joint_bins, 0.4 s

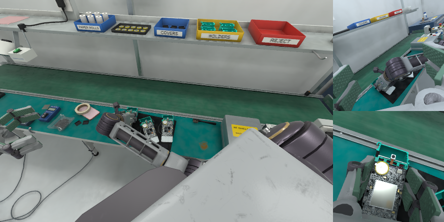R joints 15 -2 -27 94 140 88 65, 634 -166 33, 55 -51 -66, -68 -73 0, 59. L joints 18 33 -6 108 117 -79 119, 512 128 305, -3 -100 -8, -100 3 -2, 112. Torso joints 304. Camera 91 -44 639, 55 -39 -74, -57 -82 0

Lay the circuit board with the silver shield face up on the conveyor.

132 127 130 137 129 137 118 112 128 128 128 128 128 128 128 255 128
